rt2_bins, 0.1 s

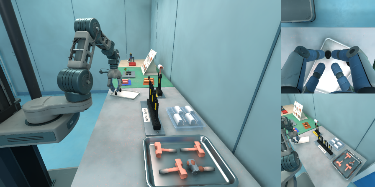R 370 384 58, 0 0 -100, 74 67 0, 29, tips 0 -24 157, 24 0 157, 0 24 158, -23 0 157. Base. Camera 446 -592 435, 11 91 -40, 99 -12 0

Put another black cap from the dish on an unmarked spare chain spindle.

0 128 129 123 128 128 128 210 128 128 128 128 128 128 128 128 128 128 128 128 128 128 128
